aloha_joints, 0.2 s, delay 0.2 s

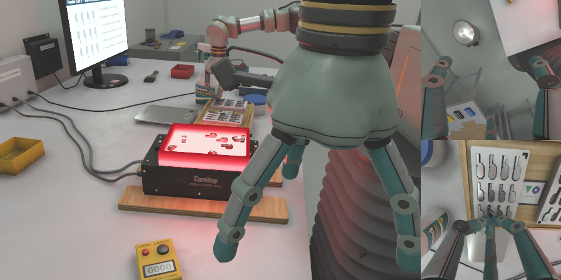R joints 110 63 -125 67 -102 93 98, 503 -557 116, 0 1 -100, 58 81 1, 0, tips 0 -9 146, 6 5 147, -5 2 146. L joints 135 65 -110 105 -117 135 -101, 399 389 327, 0 0 -100, 0 -100 0, 142, tips 0 82 147, 71 -41 147, -71 -41 147. Torso joints 311. Base. Camera 477 626 517, 4 -89 -45, -100 -5 2
[2.364, 1.135, -1.921, 1.826, -2.037, 2.350, -1.755, 1.00, 0.000, 0.082, 0.147, 0.071, -0.041, 0.147, -0.071, -0.041, 0.147, 1.915, 1.092, -2.175, 1.165, -1.779, 1.624, 1.704, 0.00, 0.000, -0.009, 0.146, 0.006, 0.005, 0.147, -0.005, 0.002, 0.146, 0.311, 0.000, 0.000, 0.000]

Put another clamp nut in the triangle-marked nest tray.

[2.364, 1.135, -1.921, 1.826, -2.037, 2.350, -1.755, 1.00, 0.000, 0.082, 0.147, 0.071, -0.041, 0.147, -0.071, -0.041, 0.147, 1.901, 1.094, -2.170, 1.166, -1.776, 1.611, 1.711, 0.00, 0.000, 0.002, 0.141, -0.009, -0.005, 0.137, 0.009, -0.005, 0.137, 0.311, 0.000, 0.000, 0.000]
